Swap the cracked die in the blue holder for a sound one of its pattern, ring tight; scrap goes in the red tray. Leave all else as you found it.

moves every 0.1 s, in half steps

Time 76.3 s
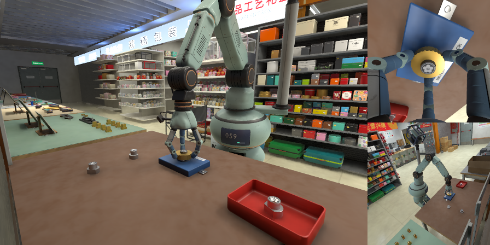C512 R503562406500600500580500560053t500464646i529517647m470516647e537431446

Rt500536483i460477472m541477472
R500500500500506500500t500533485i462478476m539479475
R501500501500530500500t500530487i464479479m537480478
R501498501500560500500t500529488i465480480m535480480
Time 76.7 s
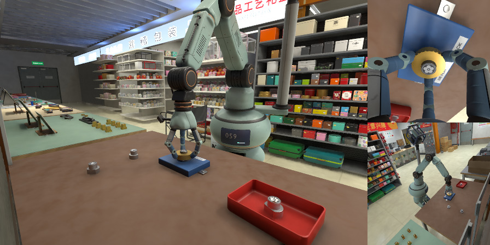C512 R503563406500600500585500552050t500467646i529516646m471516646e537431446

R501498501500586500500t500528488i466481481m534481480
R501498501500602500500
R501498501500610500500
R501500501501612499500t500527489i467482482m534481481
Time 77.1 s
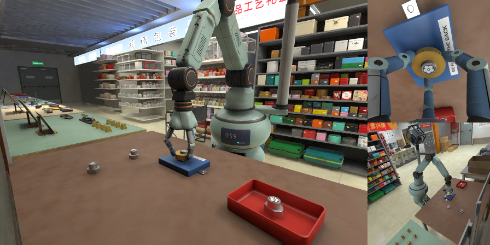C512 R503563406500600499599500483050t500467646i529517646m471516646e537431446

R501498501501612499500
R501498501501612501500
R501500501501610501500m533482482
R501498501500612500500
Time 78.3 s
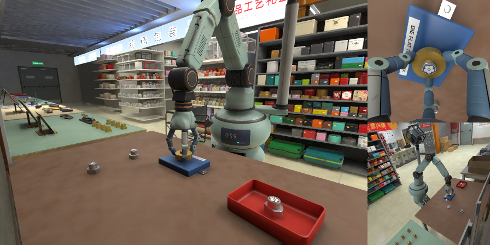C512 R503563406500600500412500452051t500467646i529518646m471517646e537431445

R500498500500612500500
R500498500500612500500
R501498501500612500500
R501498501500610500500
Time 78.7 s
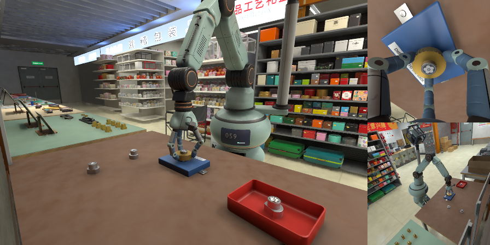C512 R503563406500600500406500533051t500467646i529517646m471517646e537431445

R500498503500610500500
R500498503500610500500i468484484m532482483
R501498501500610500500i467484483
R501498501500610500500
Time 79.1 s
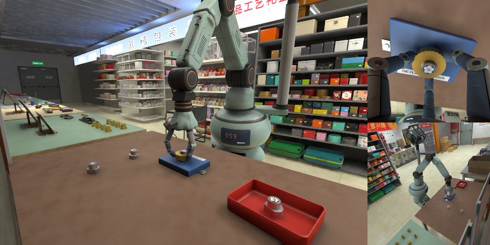C512 R503563405500600500460500592051t500467646i529517646m472517646e537431445

R500498503500610500500
R500498503500606500500t500519493i474488489m525486489
R501498501500590500500t500507498i491496497m509495497
R501498501500568500500t500499500i501500500m499501500
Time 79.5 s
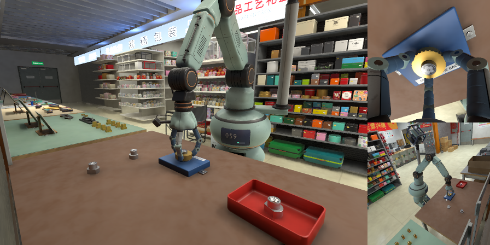C512 R503563406500600500534500594052t500466646i529517646m471517646e537431445

R501498501500536500500t500497500i503501500m498502500
Rt500496500i504503500m496503500
R500500500500502500500m497502500
hold
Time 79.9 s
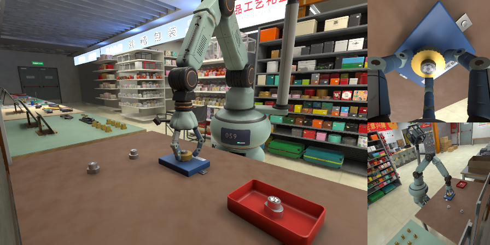C512 R503563406500600500549500587061t500462646i533519646m467520646e537431446

Rt500499500m498501500
Rt500499500
Rt500499500i501500500
R500500500500484500500
R500500500500454500500t500499500m499500500
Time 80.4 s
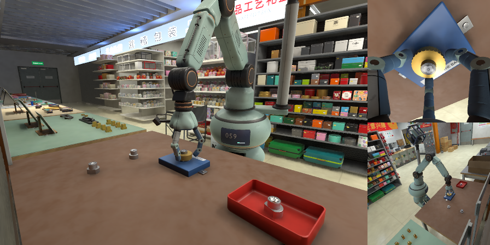C512 R503563406500600500541500591064t500461646i535520646m466521646e537431445

R500500500500426500500
R500500500500406500500
R500500500500394500500
R500500500500390500500
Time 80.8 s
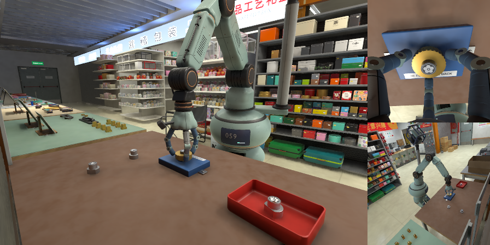C512 R503563406500600500471500596064t500460646i535520646m465520646e537431445

R500500500500388500500
R499500501500390500500
R499500501500390500500
R500500500500390500500
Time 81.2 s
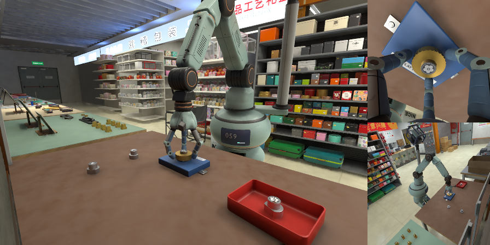C512 R503563406499600500410500543064t500460646i535520646m465520646e537431445

R500500500501388499500
R500500500501390499500
R500500500499390499500
R500500500499390499500
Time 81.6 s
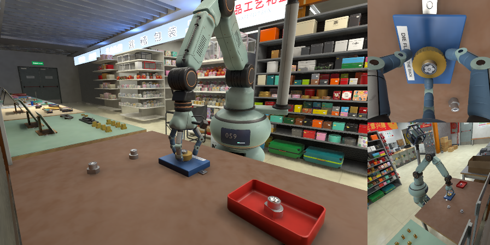C512 R503563406500600500407500463064t500460646i535520646m465520646e537431445

R500500500500388500500
R500500500500390500500
R500500500500390500500
R500500500500388500500
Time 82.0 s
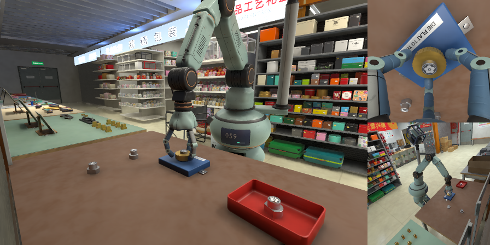C512 R503563406500600500464500407064t500460646i535520646m465520646e537431445

R500500500500388500500
R500500500500390500500
R500500500500390500500
R500500500500390500500
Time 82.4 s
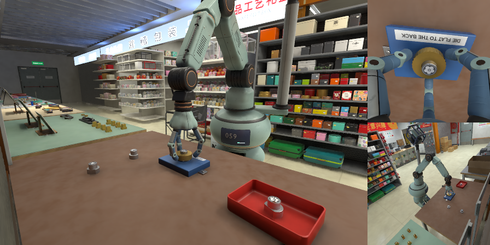C512 R503563406500600500536500407064t500460646i535520646m465520646e537431445

R500500500500390500500
R500500500500390500500
R500500500500390500500
R500500500500390500500
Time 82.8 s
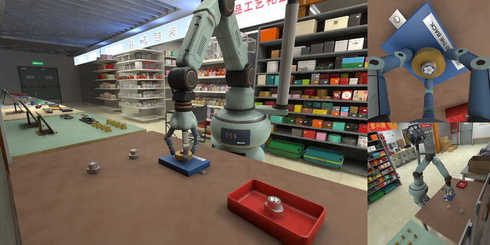C512 R503563406500600500596500472064t500460646i535520646m465520646e537431445

R500500500500390500500
R500500500500388500500
R500500500500400500500t500509500i496498500m504497500
R500500500500420500500
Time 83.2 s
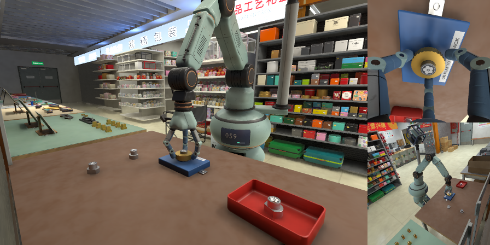C512 R503563406500600500588500547059t500464646i533519646m467519646e537431445

R500500500500450500500t500504500
Rt500498500i496498500m504498500
R503500500500496500500m500501500
Ri496498500
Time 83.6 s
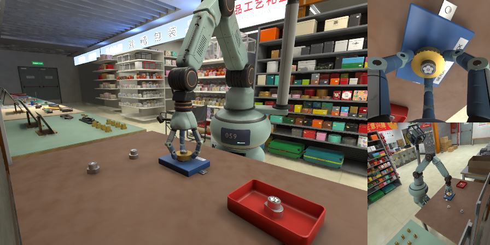C512 R503563406500600500580500560056t500463647i531517646m469518646e537431445

Rt500514496i485492495m516491495
R500500500500516500500t500528490i470483485m532482485
R500500500500544500500t500536483i459477472m541476473
R500500500500574500500t500534484i461478474m539477475
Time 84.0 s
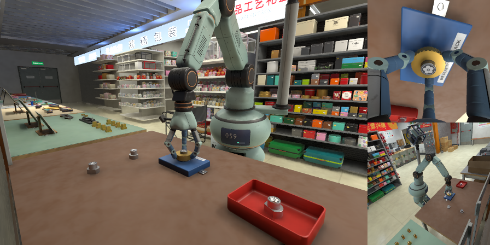C512 R503563406500600500591500540050t500466646i529517646m472517646e537431445

R500500500500596500500t500531485i462478476m536478477
R500498500500606500500t500530487i465479479m534479479
R500498503500608500500t500529488i466479480m534479480
R500498503500610500500t500528488m533480481
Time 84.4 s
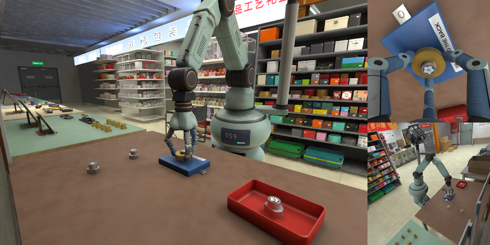C512 R503563406500600500593500464050t500467646i528517646m472517646e537431445

R501498501500612500500
R501498501500612500500
R500498503501612499500
R500498503501610499500
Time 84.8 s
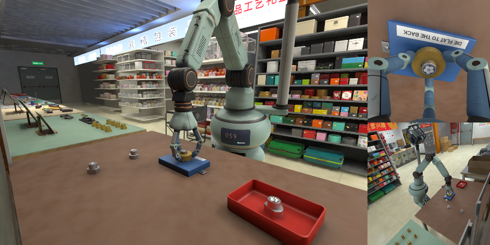C512 R503563405500600500536500407050t500467646i529517646m472518646e537431445

R501498501500610500500
R501498501500610500500t500527489i467479481m532480482
R501498501500610500500
R501498501501612499500
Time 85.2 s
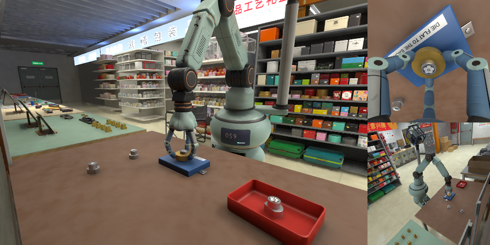C512 R503563405500600499456499410050t500467646i529517646m472518646e537431445

R501498501501612499500
R501498501501608501500
R501498501501610501500
R501498501500610500500
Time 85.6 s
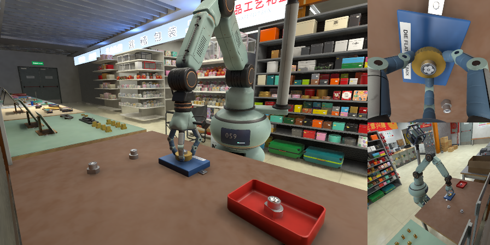C512 R503563406500600500404500471050t500466646i529517646m472518646e537431445

R501498501500612500500
R501498501500610500500i468480482
R501498501500610500500
R501498501500612500500
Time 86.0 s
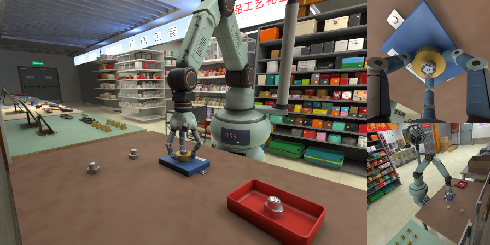C512 R503563406500600500414500551050t500466646i529517646m473518646e537431445

R501498501500612500500
R501498501500612500500
R501498501500610500500i467480481m531480482
R500498500500608500500
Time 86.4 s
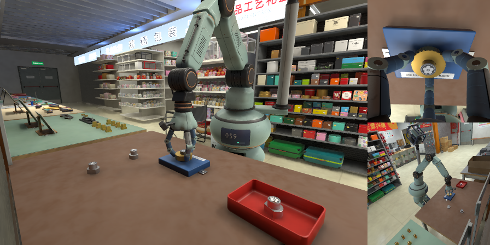C512 R503563406500600500479500598050t500466646i529516646m473517646e537431445

R500498500500610500500
R500498500500598500500t500514495i482489493m517489493
R500498500500580500500t500501500i500500501m501500500
R500498500500552500500t500498500i502501500m499501500
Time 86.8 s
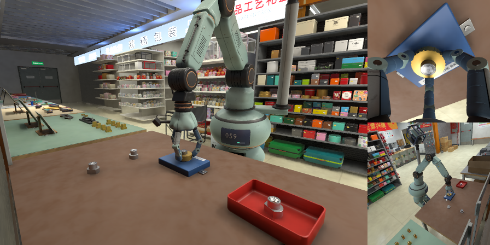C512 R503563406500600499544501590054t500464646i530517647m471518646e537431445

Rt500496500i503502500m497502500
Ri503502500m497501500
R500500500500500500500i502501500m498501500
Ri502501500m497501500
Rt500499500i502501500m497501500
Ri501501500
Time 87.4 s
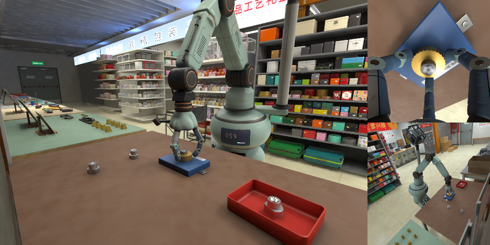C512 R503563406500600499548501587062t500461646i534519646m467520646e537431445

Ri501501500m498500500
R500502500
hold
hold
hold
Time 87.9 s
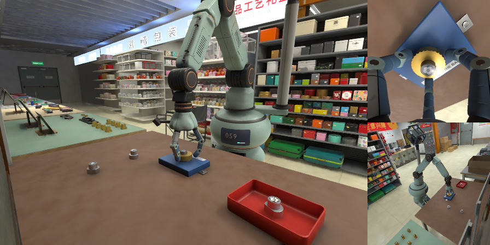C512 R503563406500600499548501587064t500460646i535520646m466520646e537431445

R500500500500470500500
R500500500500438500500
R500500500500414500500
R500500500500400500500
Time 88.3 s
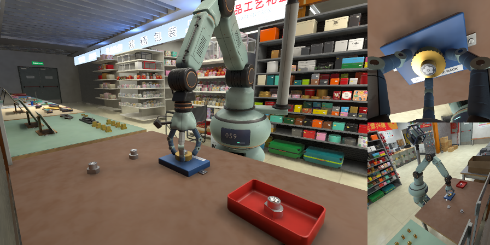C512 R503563406500600500502500600064t500460646i535520646m465520646e537431445

R500500500500392500500
R500500500500390500500
R500500500500392500500
R500500500500390500500
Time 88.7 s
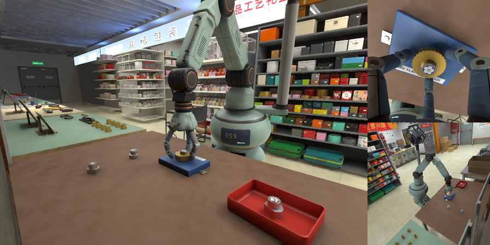C512 R503563406500600500428500570064t500460646i535520646m465520646e537432445

R500500500500392500500
R500500500500390500500
R500500500499392499500
R500500500499392499500
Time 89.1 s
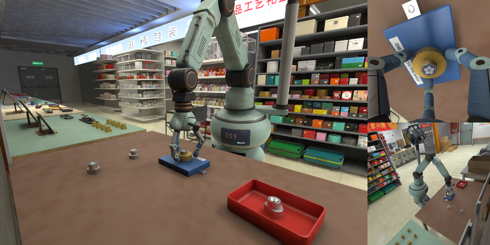C512 R503563406500600499400500496064t500460646i535520646m465520646e537431445

R500500500500390500500
R500500500500390500500
R500500500500392500500
R500500500500396500500t500504500i496498500m504497500
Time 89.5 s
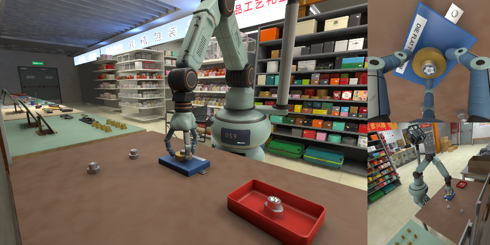C512 R503563406500600500434500425064t500460646i535520646m466520646e537432445

R500500500500412500500
R500500500500434500500i496498500
R500500500500464500500t500504500i496498500m504498500
R500500500500488500500i496498500m500501500
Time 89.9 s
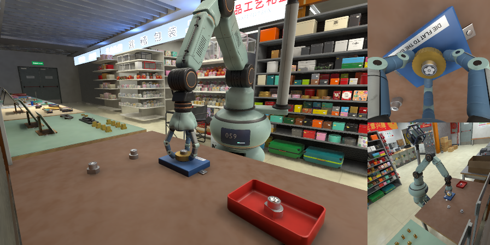C512 R503563406500600500469500405055t500465646i531518647m468517647e537432445

Rt500504500i501500500
Rt500511497i485491495m517491495
R500500500500506500500t500524491i469482484m533482484
R500500500500530500500t500532485i460477474m541476474
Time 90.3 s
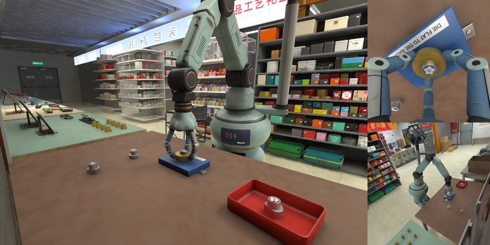C512 R503563406500600500465500406051t500468646i529516646m470517646e537432445

R500500500500558500500t500529486i462479477m538478477
R500500500500582500500t500527488i464481480m535480480
R500498500500596500500t500525489i466482482m533481482
R500498500500600500500t500524490i467483483m532481483
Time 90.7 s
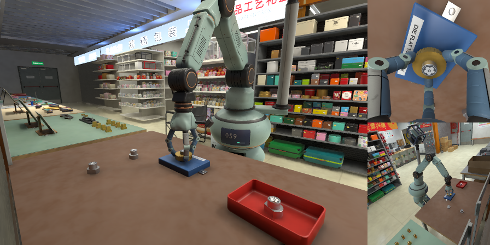C512 R503564406500600500417500444050t500468646i530516646m471517646e537432445

R500500500500600500500t500523490i467484483m531481483
R500500500500602500500t500523491i468484484m531482484
R499498501501602499500
R499498501501602499500
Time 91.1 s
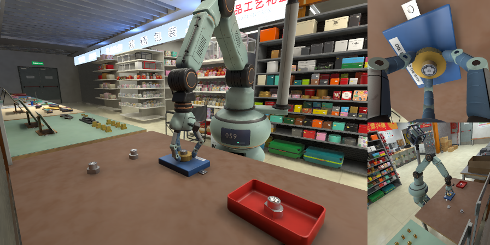C512 R503564406500600500401500516050t500468646i530516646m471517646e537432445

R500500503500600500500
R500500503501594501500t500523491i468486485m530482485
R499500501500582500500t500522491i467488485m528481485
R499500499500568500500i465491485m524479486
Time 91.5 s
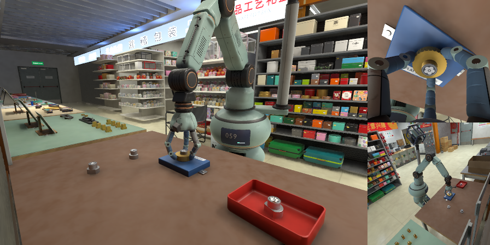C512 R503564406500600499431500572051t500468646i533511646m475521646e537432445

R499500501500552500500i464494485m522477486
R499500501500540500500t500521492i464496486m521475487
R499500501500532500500i463497486m520474487
R499500501501520499500m519473487
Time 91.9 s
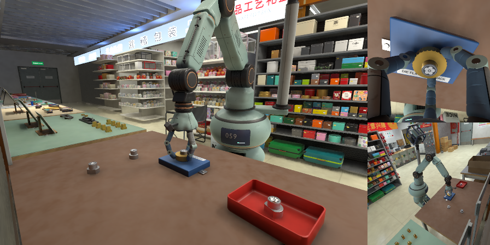C512 R503564405500600499450501587051t500468646i533511646m475521646e537432445

Ri463499486m519472487
hold
Ri462500486m519471487
Rt500516494i470497489m518480490
R499498501t500505499i490498498m506493498
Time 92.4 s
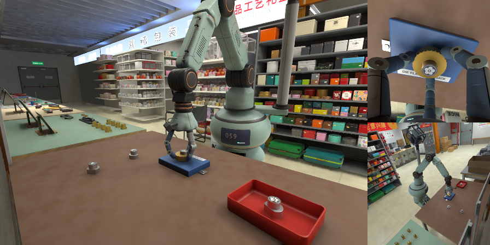C512 R503564405500600500451500587051t500467646i533511646m474520646e537432445

R499498501500506500500t500499500i501500500m500501500
R499498501t500497500i502502500m498502500
R499496501t500496500i503504500m496503500
R499490501t500484500i513512500m483507500
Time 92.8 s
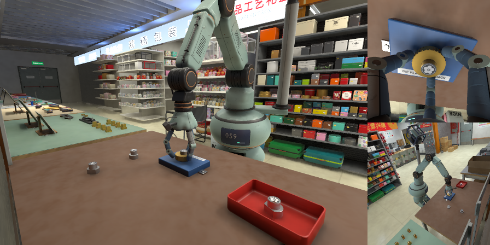C512 R503563406500600500453500588060t500462646i536513646m470523646e537431445

R501480501t500481500i511513500m483506500
R503458503499500501500t500488500i507510500m488503500
R507438507496500504500t500497500m495500500
R518424524489500508500i500502500
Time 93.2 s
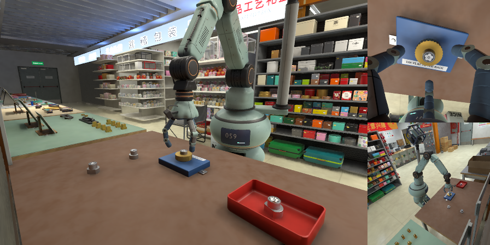C512 R504552407498600497453502588088t500447646i545525646m456526647e541426450

R532424541483500514500
R545434557482500515500
R550452563483500514500
R542468554487500510500
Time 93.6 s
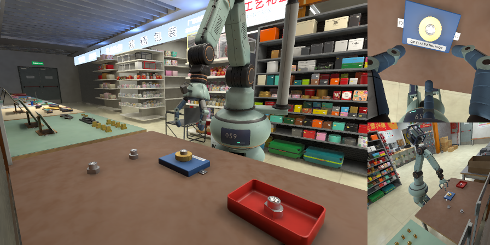C512 R513540419487598483453509588088t500448647i545525646m456526647e554411467

R529478538491500506500
R514490520
R504498507
hold
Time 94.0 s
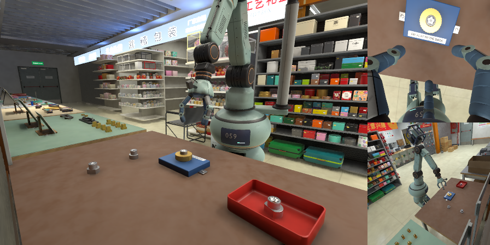C512 R516538423485597481453510587088t500448647i545525646m456526647e559407473

Ri500501500
hold
hold
hold
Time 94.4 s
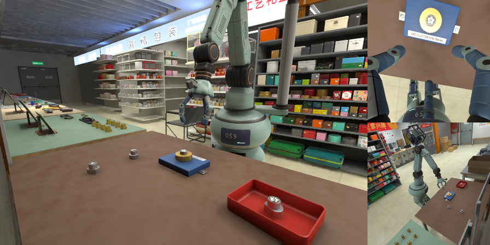C512 R516538423485597481453510587088t500448647i545526646m456526647e559407473

hold
hold
hold
hold
